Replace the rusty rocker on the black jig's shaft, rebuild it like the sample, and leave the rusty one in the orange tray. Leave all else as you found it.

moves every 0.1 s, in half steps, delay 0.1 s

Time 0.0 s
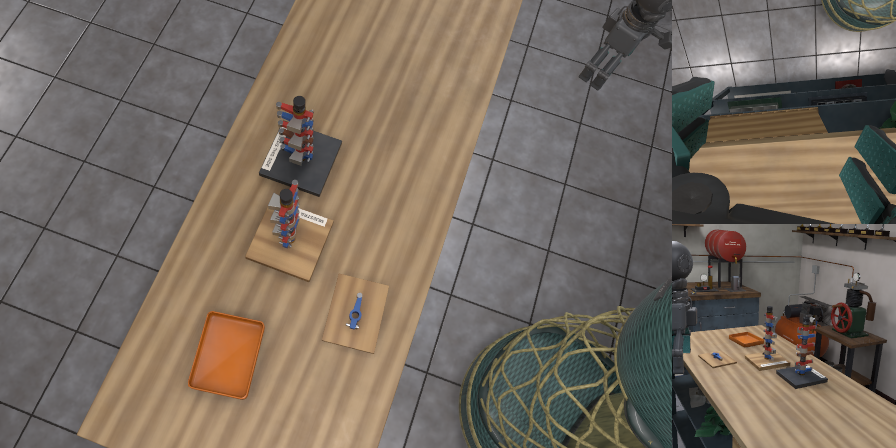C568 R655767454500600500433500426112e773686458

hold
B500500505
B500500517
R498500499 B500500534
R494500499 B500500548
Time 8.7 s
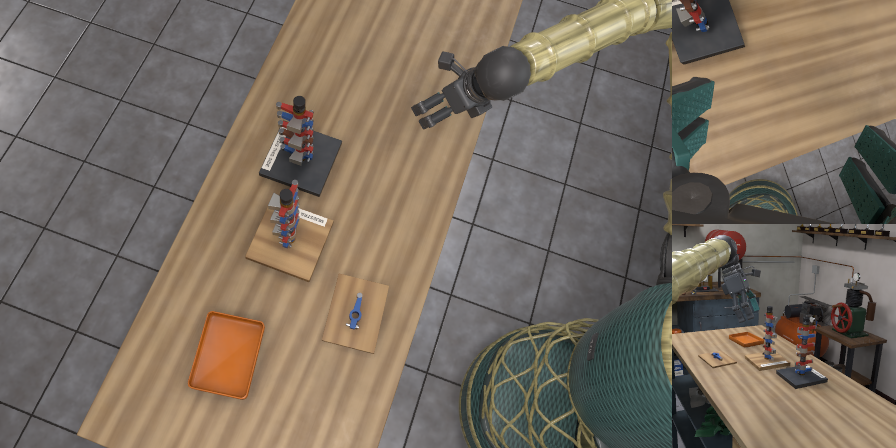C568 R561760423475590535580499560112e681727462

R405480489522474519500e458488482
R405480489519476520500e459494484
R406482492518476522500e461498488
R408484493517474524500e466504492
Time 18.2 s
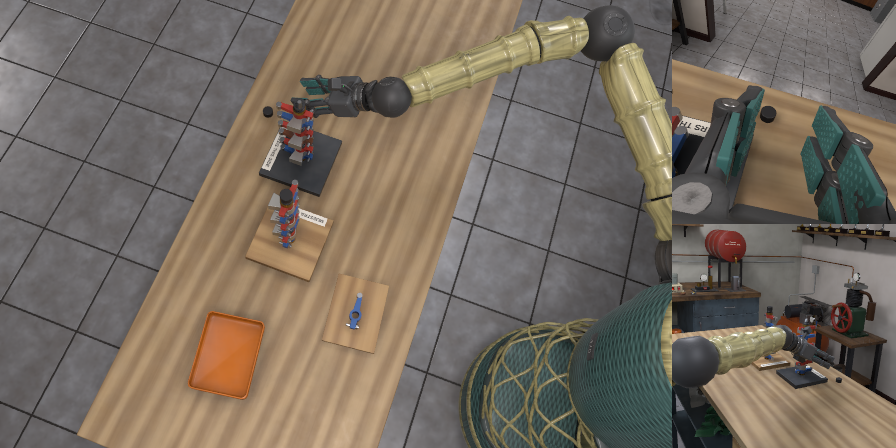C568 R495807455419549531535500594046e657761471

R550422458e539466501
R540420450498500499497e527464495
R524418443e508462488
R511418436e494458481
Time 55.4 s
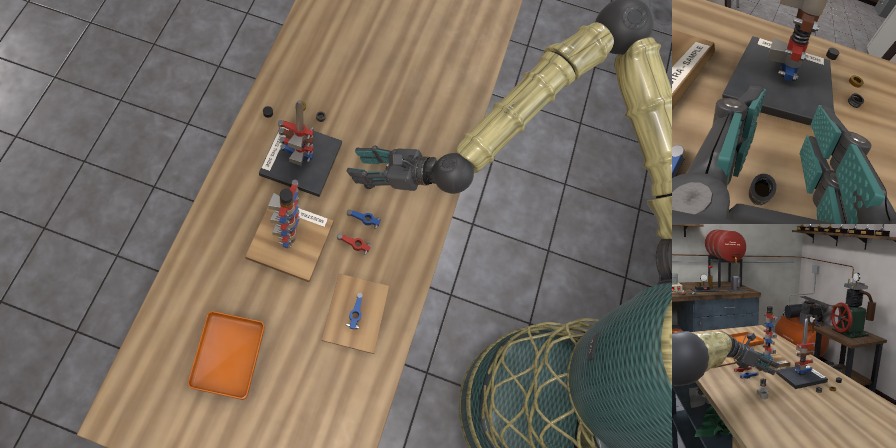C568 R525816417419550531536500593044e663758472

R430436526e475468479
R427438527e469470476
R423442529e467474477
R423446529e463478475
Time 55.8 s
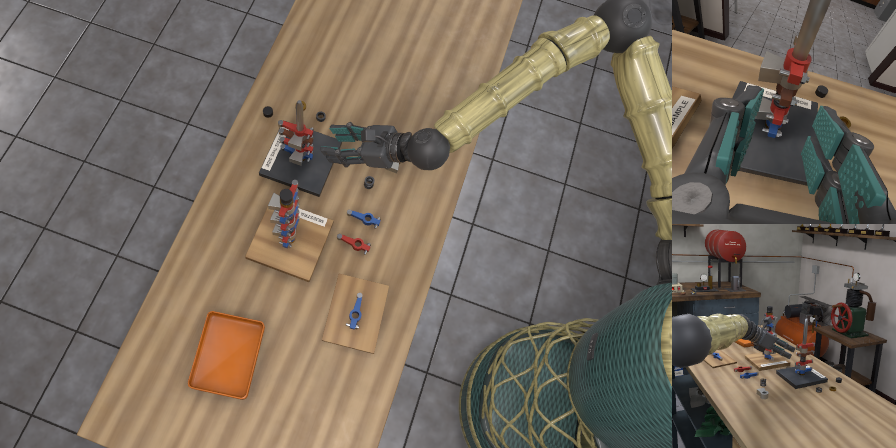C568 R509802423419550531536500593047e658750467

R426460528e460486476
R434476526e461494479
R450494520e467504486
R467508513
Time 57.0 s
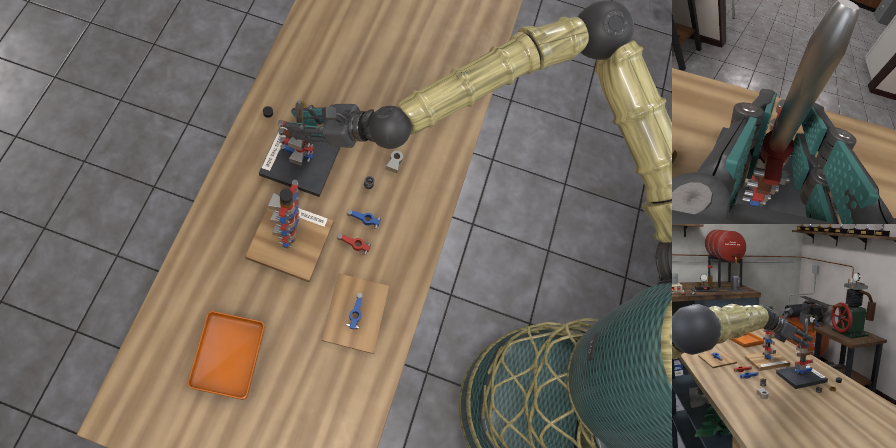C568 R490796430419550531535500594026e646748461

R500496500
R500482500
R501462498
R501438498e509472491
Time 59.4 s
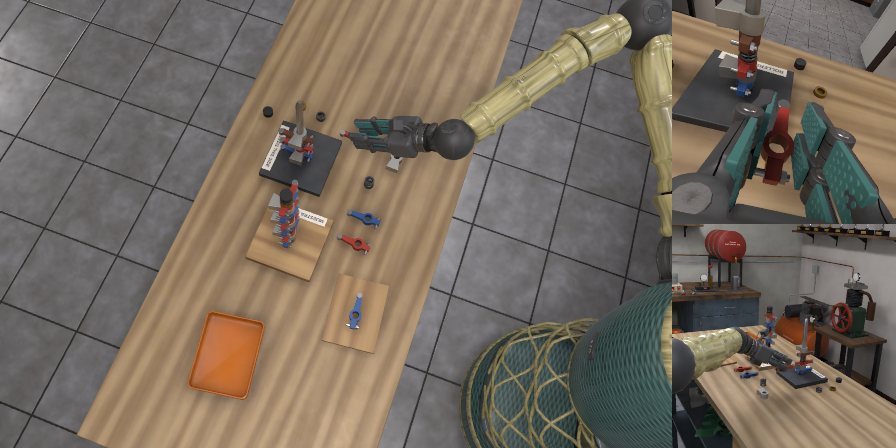C568 R527813432419550532536500593026e674758475

R524584501e505542513
R516564499
R507540499
R503518499
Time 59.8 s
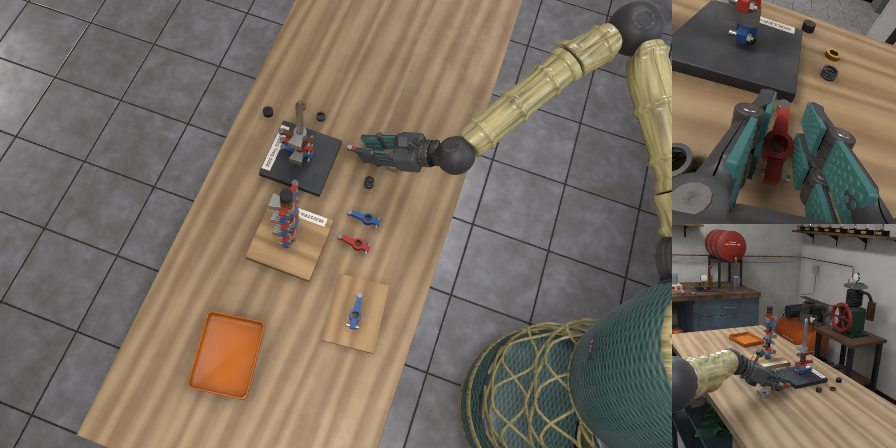C568 R532830433419550532537500593026e675766478

hold
hold
hold
R500500500500500500521
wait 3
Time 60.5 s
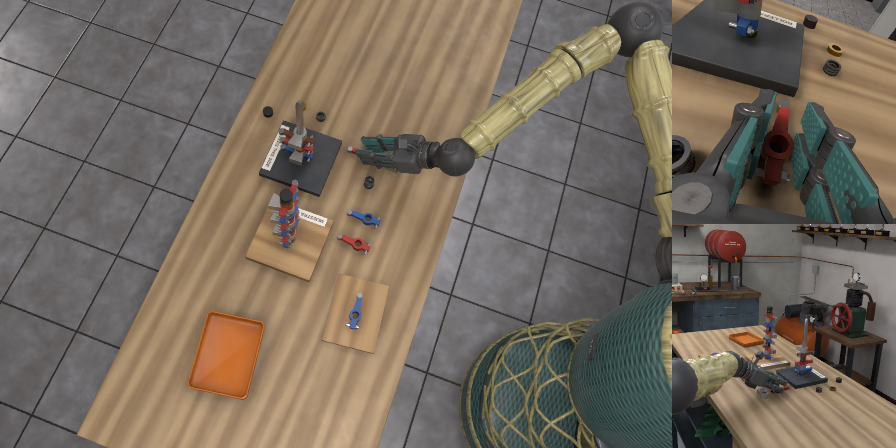C568 R532831433419550532536500593025e675767478

hold
hold
hold
hold
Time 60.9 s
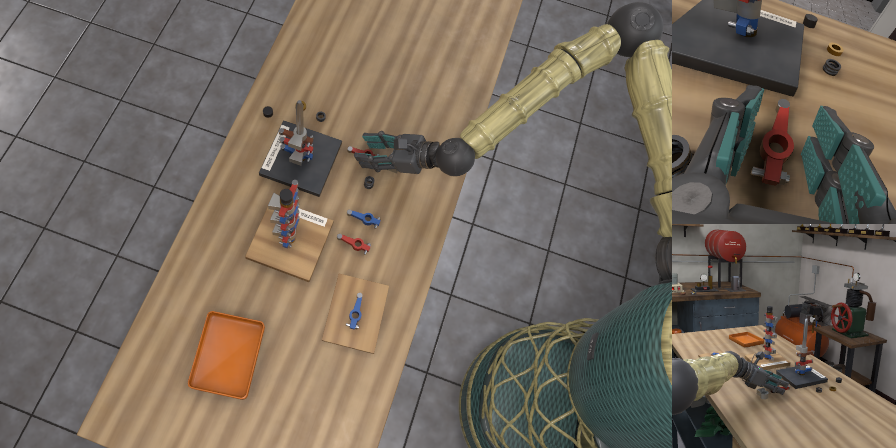C568 R532831433419550532536500593047e675767478

R497488496
R495468496
R486444493500500500504
R469424485e483462485
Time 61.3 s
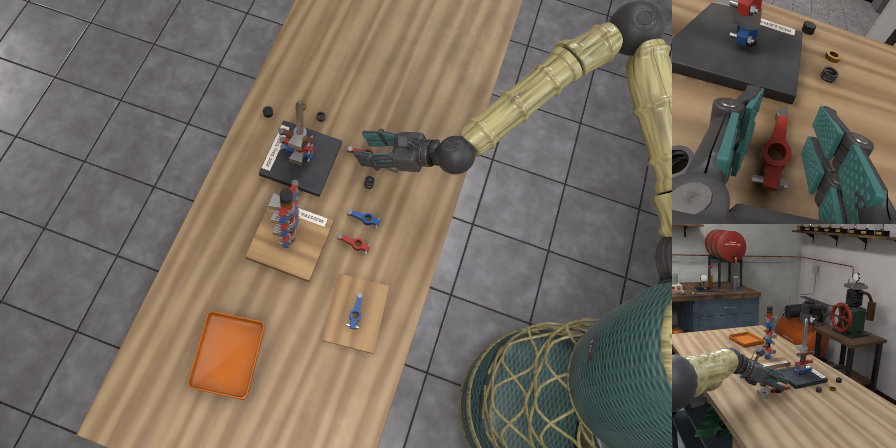C568 R531826432419550532537500593047e675766478

R455416478500500500514e467454477
R446416474e458450473
R437418474500498500509e451450469
R430428475e445454467
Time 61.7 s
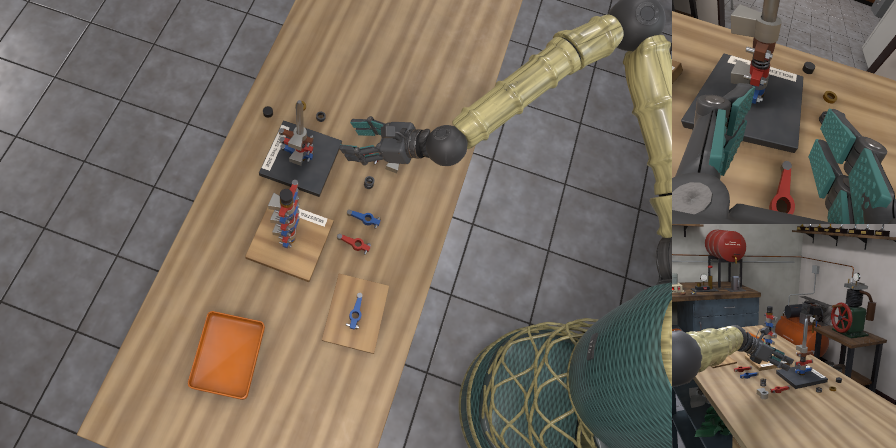C568 R521809428419550531536500593064e669756473

R421440479e438462463
R412460488e432474462
R410482498e432488467
R417508511e437504474
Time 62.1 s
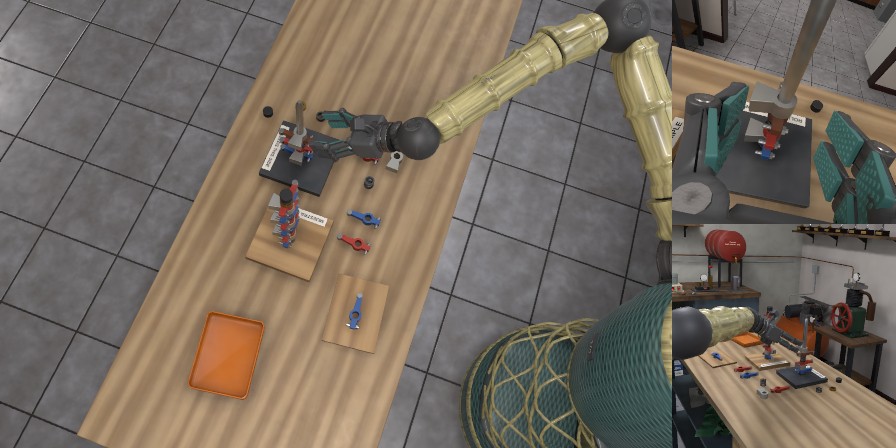C568 R503797424419550531536500593069e655747465

R435520515e452512481
R457522515e469514490
R478514509e484510497
Re496506500
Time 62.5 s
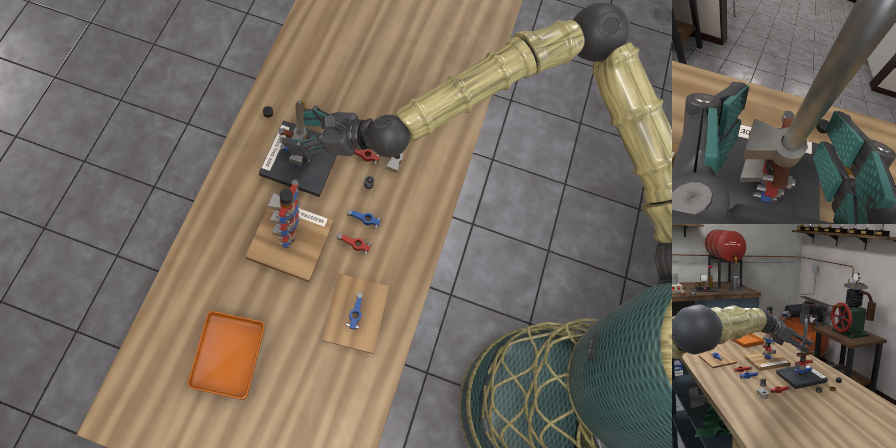C568 R490801427419550531536500593069e644749460

R500502500
hold
hold
R500500500500498500460
R501500498500498500460
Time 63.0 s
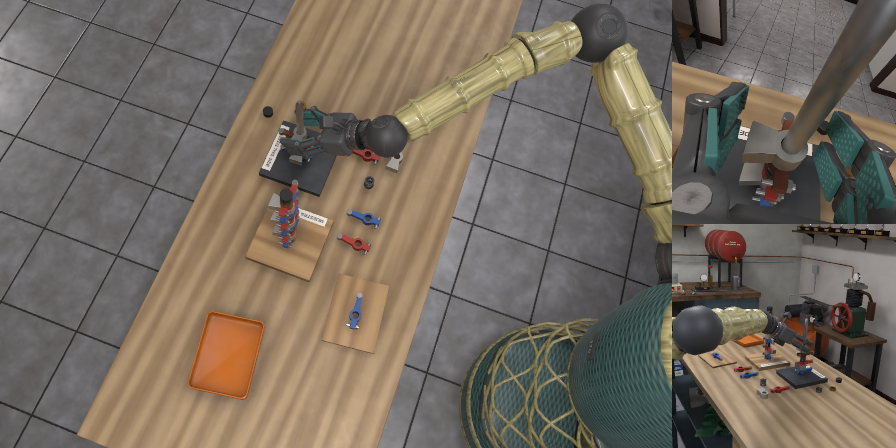C568 R489801427419550531536500593069e643749460

R501500498500500500460
R501498498500500500460
R498500499500500500490
R500500500500500500490
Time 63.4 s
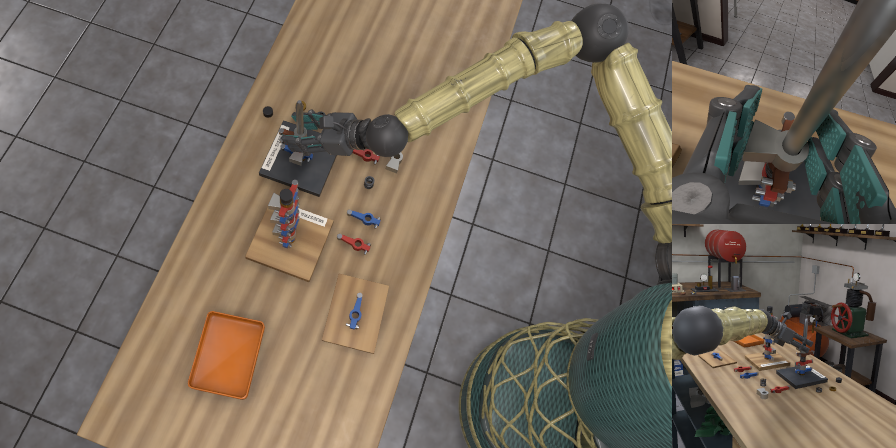C568 R489801427419550530535500594049e643749460

R501488498500500500490
R501470498
R501444498e505478494
R499420497e509468491
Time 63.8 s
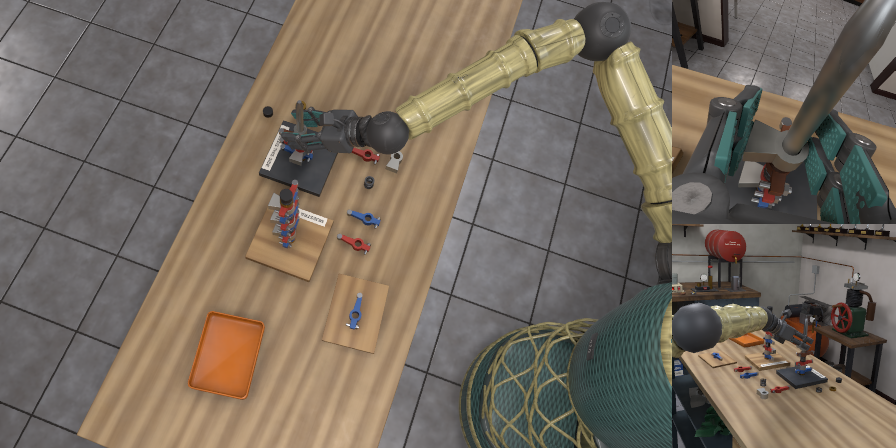C568 R489797427419550530535500594049e644748460

R500404500e511460486
R500400500e512460484
R501400498e510462485
R499400497e508462484
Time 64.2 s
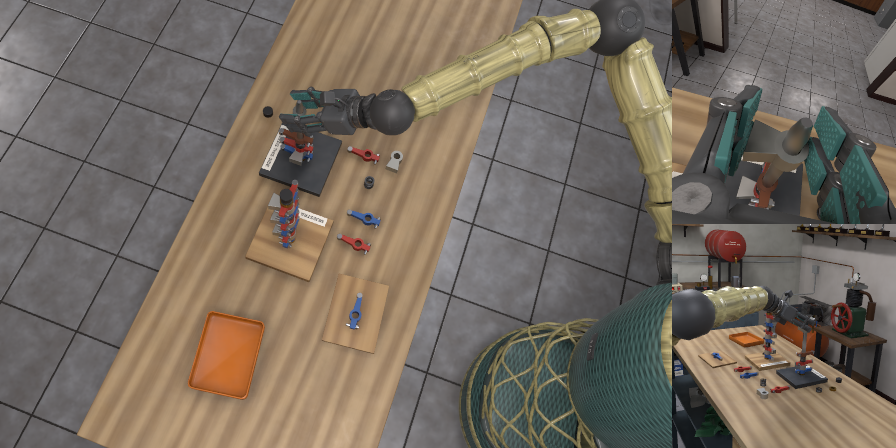C568 R489776427419550530535500594049e647740457

R504414497502502501500e507470486
R510436494
R522472491
R538514485
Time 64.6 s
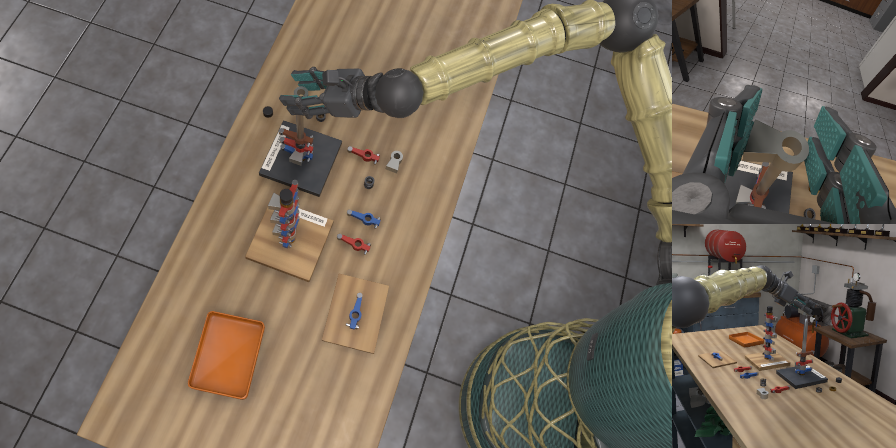C568 R491760426419550531535500593049e649733454

R546552483e528516525
R549576482e526528528
R547590481e520532528
R543594481e515534525
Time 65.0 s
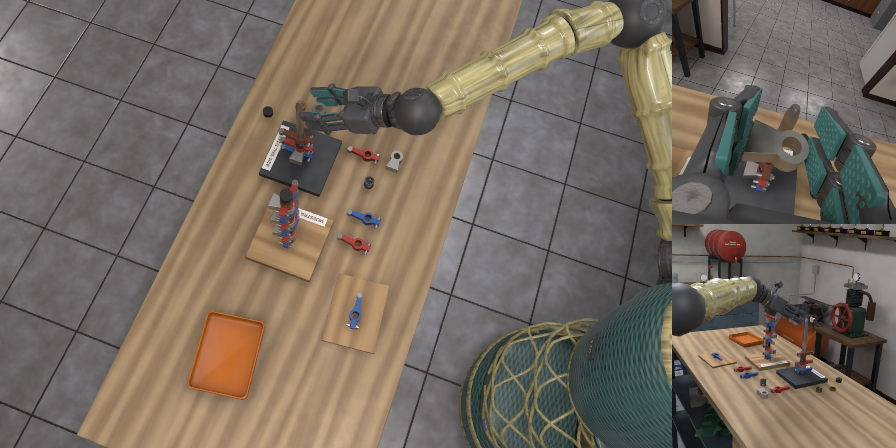C568 R501773423419549531536500593049e655735459

R537596483e509534522
R534598485e505540522
R533598487e501540521
R530598488e498538517
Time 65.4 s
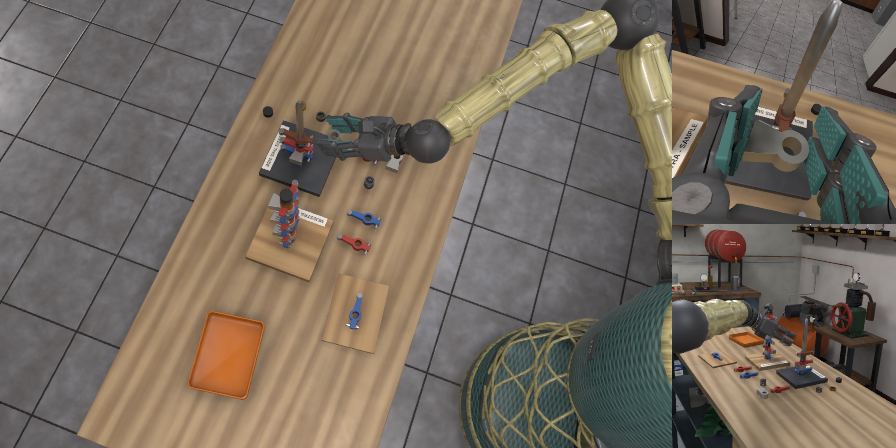C568 R509794419419550531536500593049e657743464

R529600487e495542515
R526602488e492546516
R522596491e489548514
R517588493e486544511
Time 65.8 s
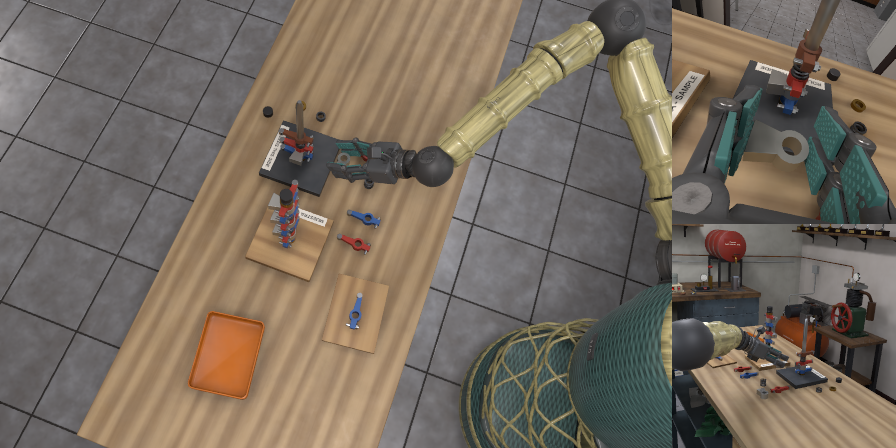C568 R515816417419550531536500593049e656753468

R512574495e486536506
R504550497e489524504
R501528498e493514501
hold
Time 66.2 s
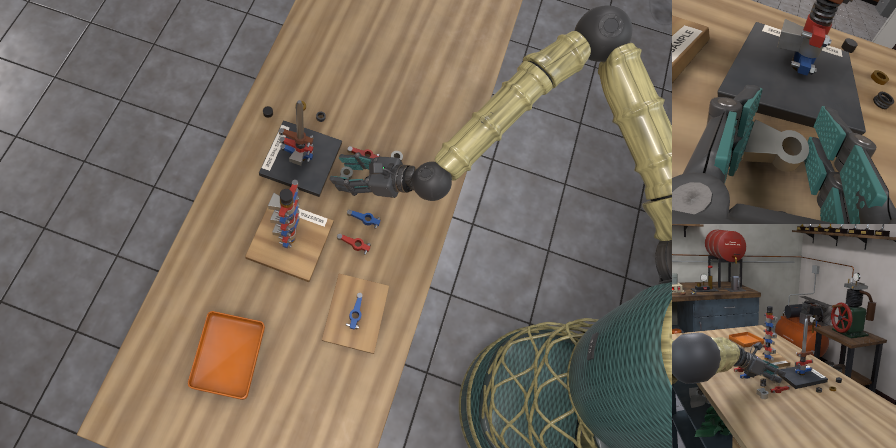C568 R517831417419550531536500593049e653761470

hold
hold
R500502500500500500521
hold
hold
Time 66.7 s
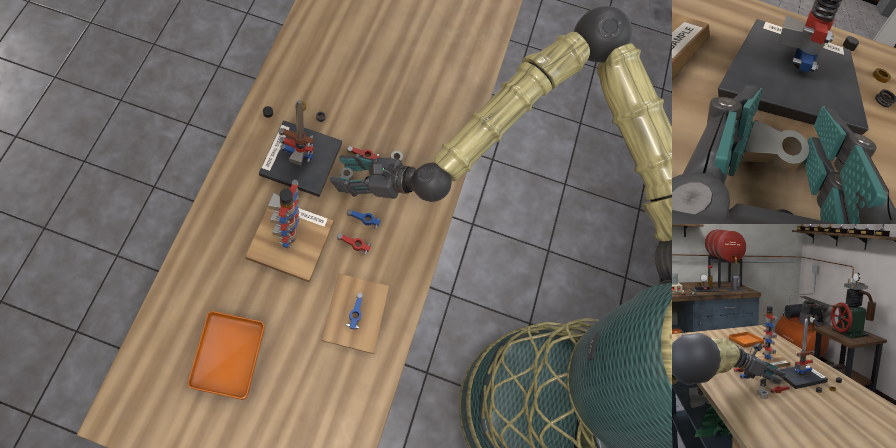C568 R517831417419550531536500593049e653762470

hold
R497494501
R489478504
R480460510500500500487
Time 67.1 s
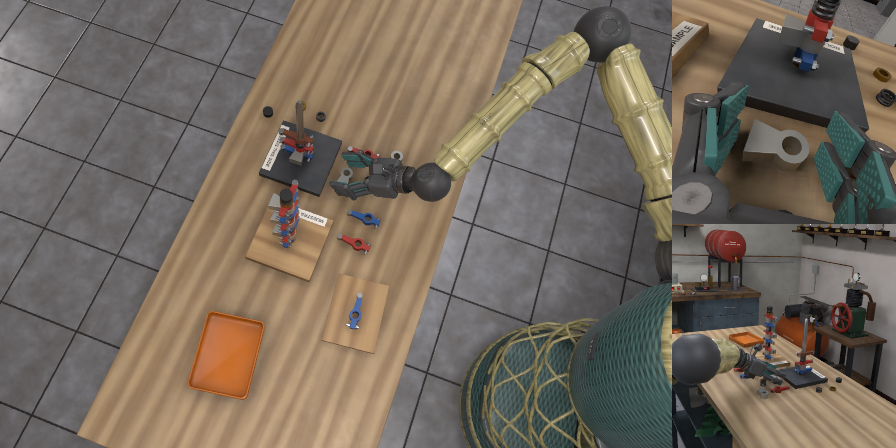C568 R517831417419550531536500593070e653761470

R463438517e500472491
R447422526500500500482e494466486
R440416531e491462482
R438418532e487464480
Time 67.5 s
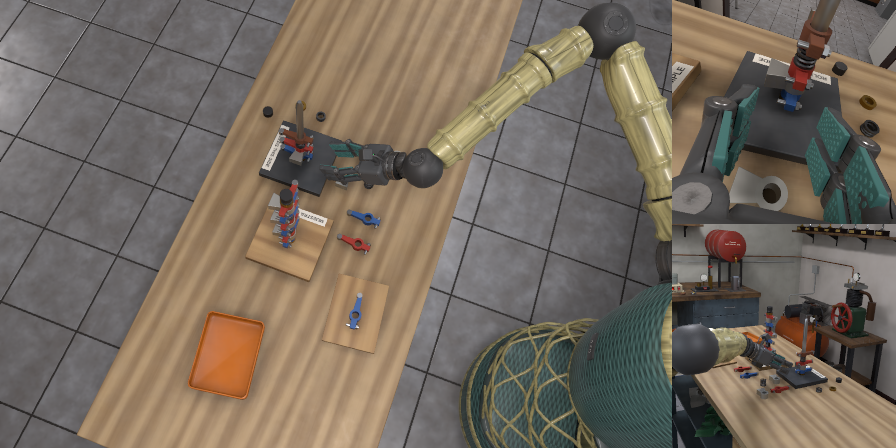C568 R509819421419550531536500593047e652755467

R436434531e477472478
R435454528500498500500e471480477
R449484522e472496484
R466504515e478506491
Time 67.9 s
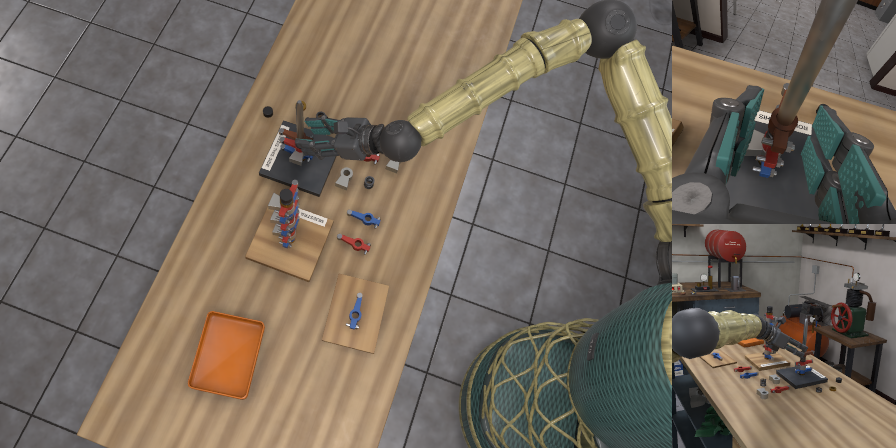C568 R495804428419550530535500594047e647749462

R485510508e487506496
Re496504500
hold
hold
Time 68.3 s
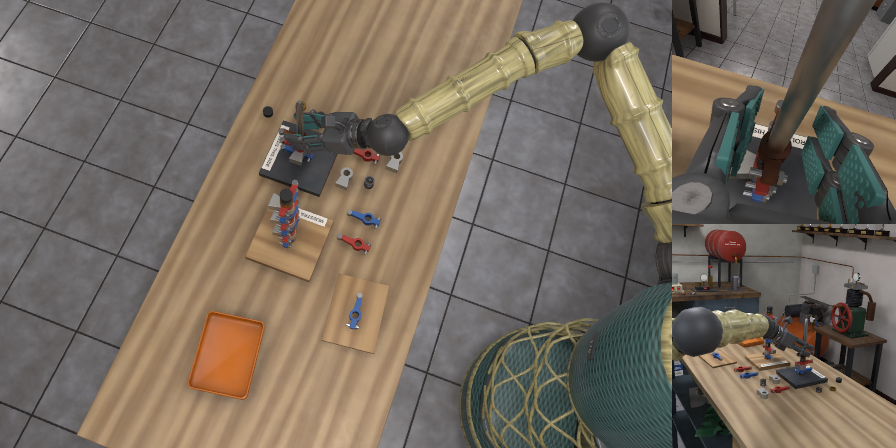C568 R490805430419550530535500594047e644750461

R499500497500500500460
R499500497500500500460
R501500498500500500460
R500500500500500500474
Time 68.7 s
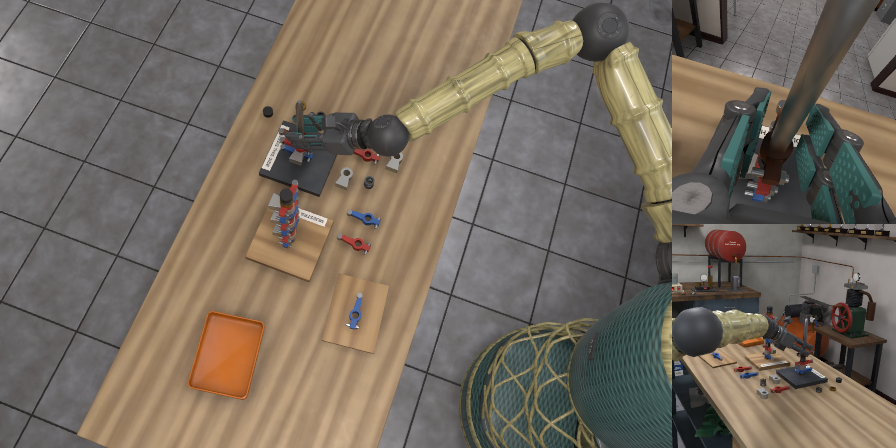C568 R490805430419550530535500594026e644750461

R500496500
R500476500
R500450500e508478493
R501412498e513466491
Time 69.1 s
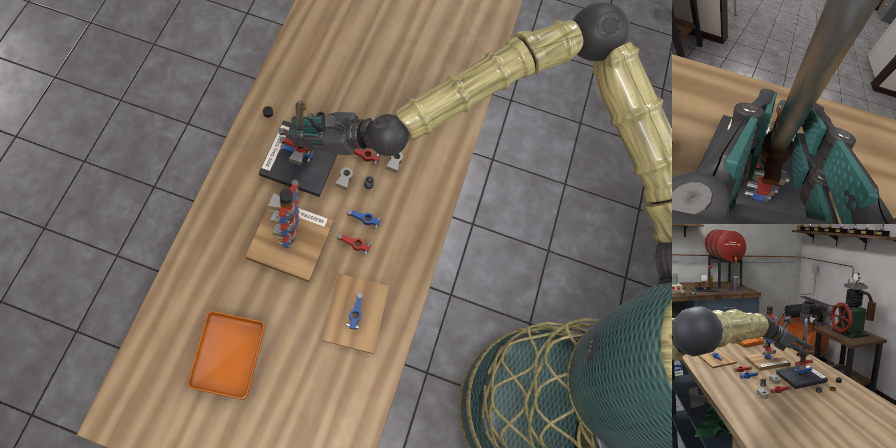C568 R490805430419551530535500594026e645749461

R501384498e516454486
R501368498e517450484
R501368498e516452481
R501372498e514454480
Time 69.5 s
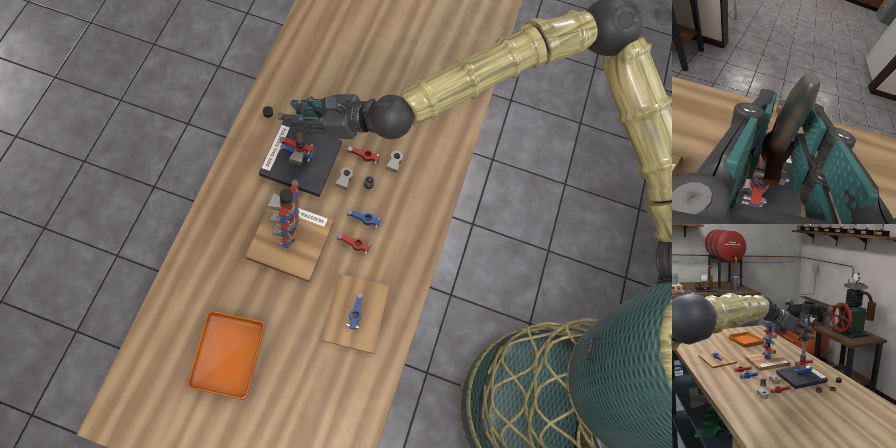C568 R490785430419551530535500594025e648741458

R501378494e510458480
R496396476503502504500e497460474
R490418453
R479448425502502501500
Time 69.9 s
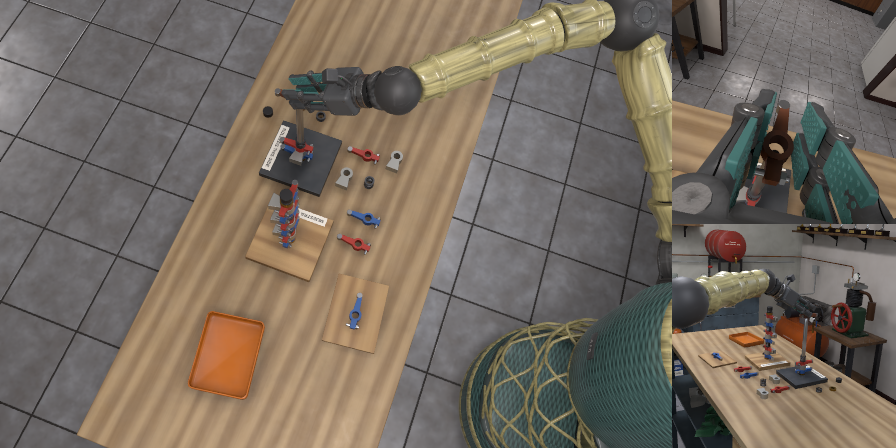C568 R490761428419550530535500594025e649732454

R471476408500504500500e452470448
R470490398e444476446
R470492397500504500500e446476442
R473496396e446478438
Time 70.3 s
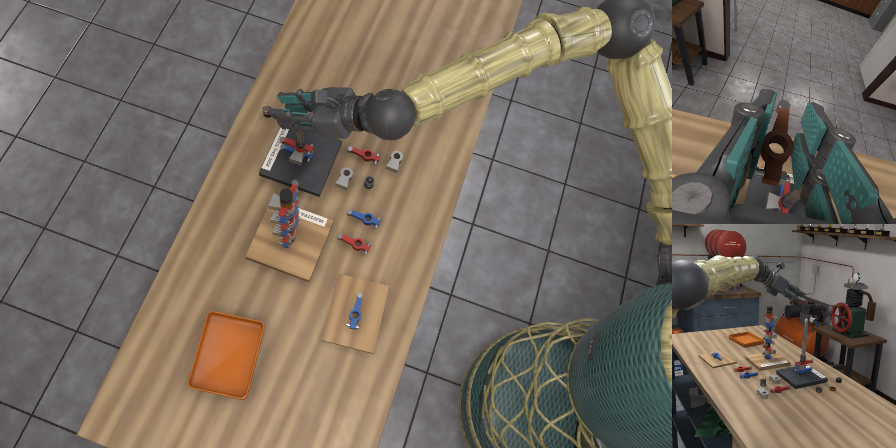C568 R485755409420550532537500593025e640724443

R471504395500502500500e445482435
R470512398500504500500e445486435
R471520399e443490434
R475530401501504503500e445496435
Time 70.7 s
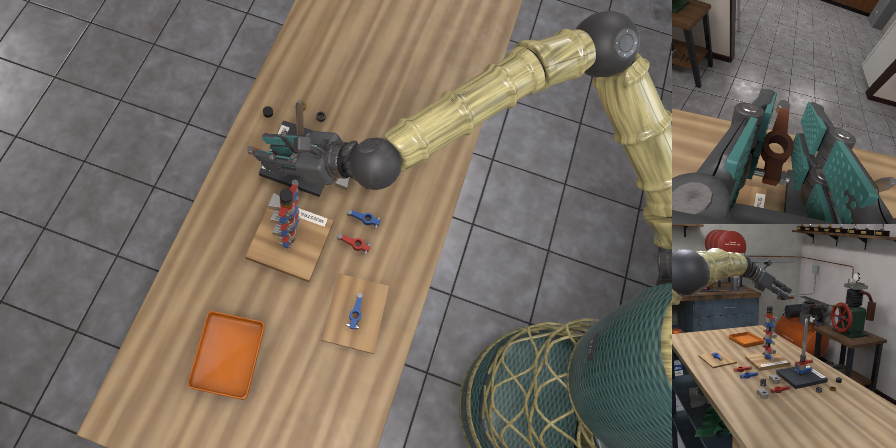C568 R478755386421551534540500592025e627720428

R476536404501504503500e443502434
R475544405500504500500e443508434
R473550409500504500500e444512433
R477554411e446516433
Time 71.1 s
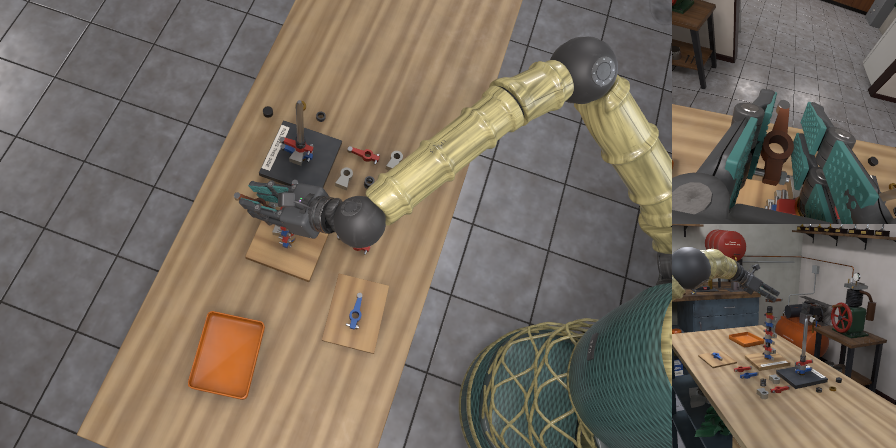C568 R473764365422550537543500590025e615721414

R478558413500504500500e448520434
R480564419500504500500e448524434
R479568421500504500500e449528435
R480570423e451534436
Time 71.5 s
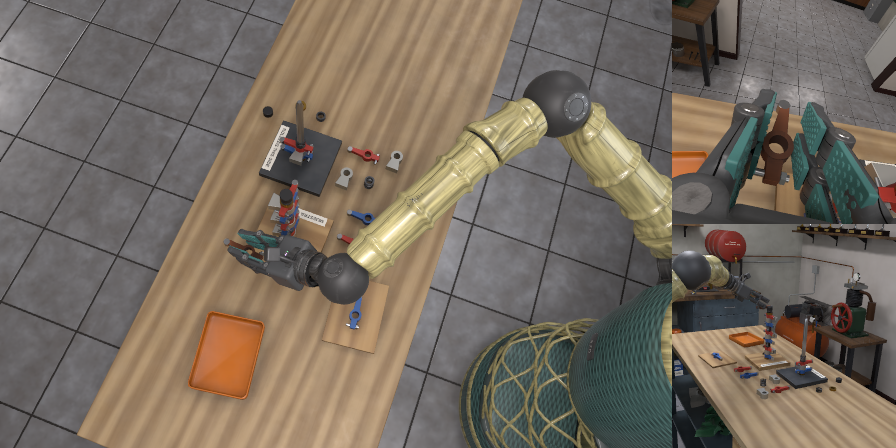C568 R467777346423550539546500589025e603725399

R480572423500502500500e452538434
R481574426500504500500e453542432
R481574426e456542432
R481574426499502502500e457546432
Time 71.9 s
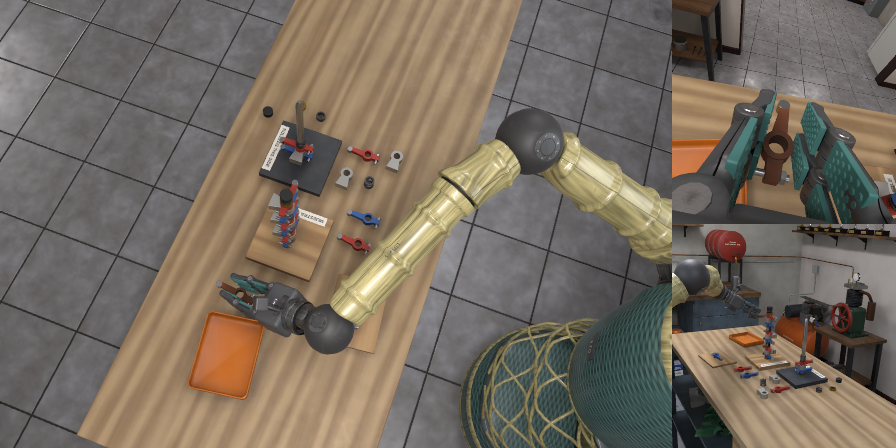C568 R463793329424550542548500588025e592733384

R481576429499502502500e460550431
R484578432500502500500e464554433
R485576439502502501500e467556439
R489562459e476544457
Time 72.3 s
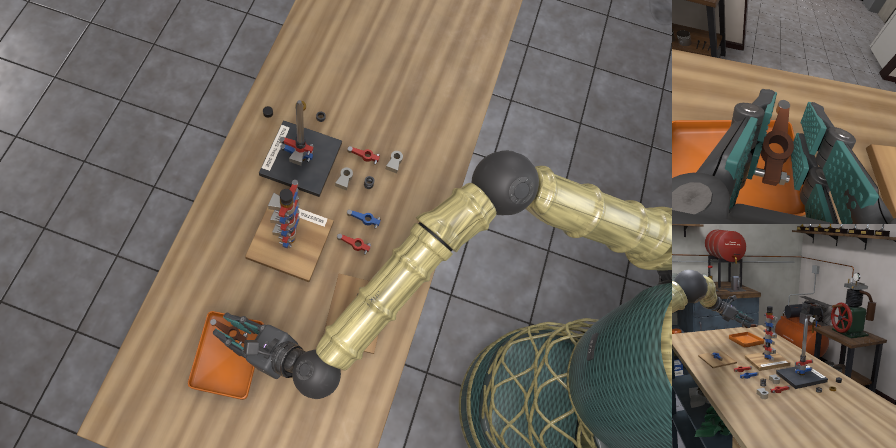C568 R459810313425550543550500587025e584744369

R495546478e486530478
R502522492
hold
hold
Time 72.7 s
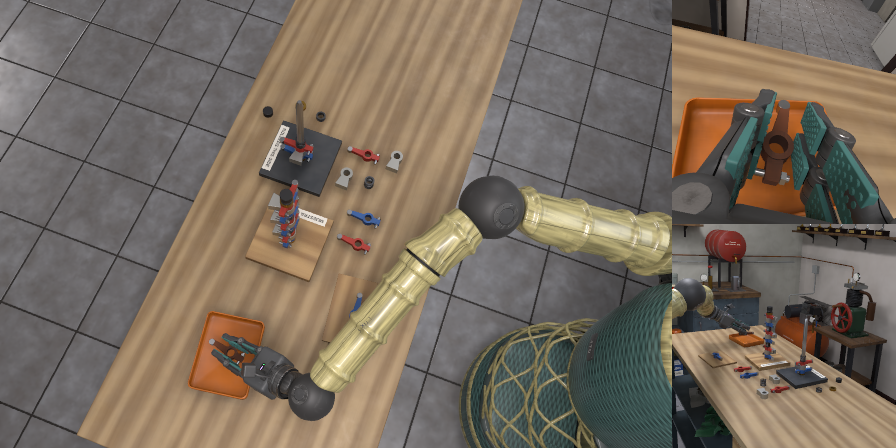C568 R457821307425549544551500586025e580752363

hold
R499500502
hold
hold
